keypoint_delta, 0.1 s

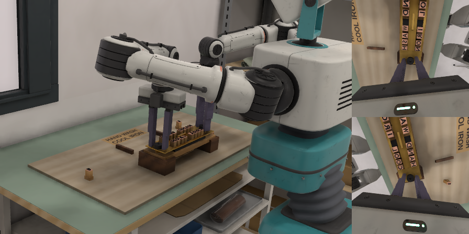R 131 528 1476, 0 100 -1, -51 0 86, 32. L -9 527 1289, 0 100 0, 91 0 -41, 32. Base. Camera 615, 3 32 95, 100 -8 0

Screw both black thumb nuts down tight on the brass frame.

R500500500519501519482500481 L500500500505500526496500474 B500500500
